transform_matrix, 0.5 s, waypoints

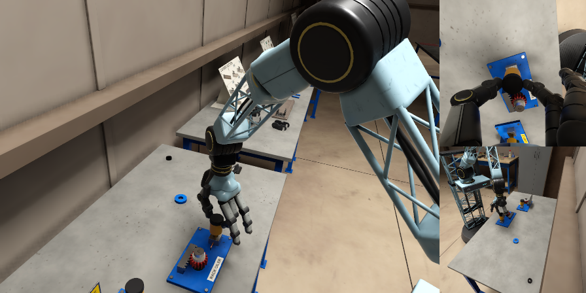R 684 -3 115, 0 0 -100, -100 -9 0, 38, tips 0 -32 176, 30 100 173, 0 29 178, -30 100 173. Base. Camera 188 527 773, 60 -63 -49, -70 -71 6
matrix: 0.088 -0.996 0.005 0.684 -0.996 -0.088 -0.001 -0.003 0.002 -0.005 -1.000 0.115; gripper: 0.038; thumb: 0.000 -0.032 0.176; index: 0.030 0.100 0.173; middle: 0.000 0.029 0.178; ring: -0.030 0.100 0.173
base: 0.000 0.000 0.000

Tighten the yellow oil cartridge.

matrix: -0.229 -0.973 0.005 0.684 -0.973 0.229 -0.002 -0.004 0.001 -0.005 -1.000 0.115; gripper: 0.023; thumb: 0.000 -0.027 0.175; index: 0.030 0.103 0.172; middle: 0.000 0.025 0.177; ring: -0.030 0.104 0.172
